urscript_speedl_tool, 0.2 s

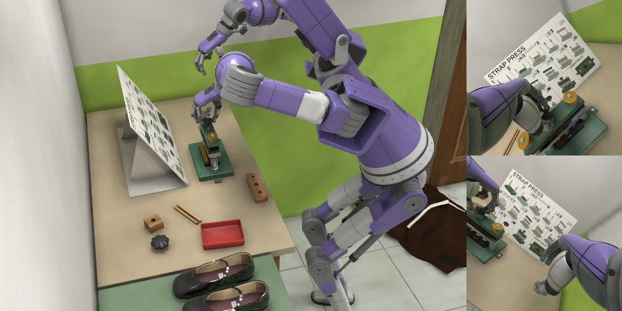R -110 932 1792, 0 100 0, -95 0 -32, 43, tips 15 18 124, 24 76 125, 6 76 126, -10 41 66. L -117 983 1537, 0 100 0, 100 0 6, 20, tips 16 -29 124, 23 -62 125, 6 -65 125, -10 -41 64. Base. Camera 1155, -2 59 80, 100 3 0

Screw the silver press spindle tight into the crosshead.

speedl(in_tool([0.000, 0.000, 0.000, 0.00, 0.00, 0.00]), a=5) # right
rq_move(140) # right
set_thumb([0.000, 0.000, 0.000]) # right
set_index([0.000, 0.000, 0.000]) # right
set_middle([0.000, 0.000, 0.000]) # right
set_ring([0.000, 0.000, 0.000]) # right
speedl(in_tool([-0.001, -0.002, 0.002, -0.02, 0.03, 2.00]), a=5) # left
rq_move(243) # left
set_thumb([-0.002, -0.014, -0.007]) # left
set_index([-0.001, 0.007, 0.001]) # left
set_middle([0.000, 0.009, -0.002]) # left
set_ring([0.000, 0.000, -0.008]) # left
set_base([0.000, 0.000, 0.00])
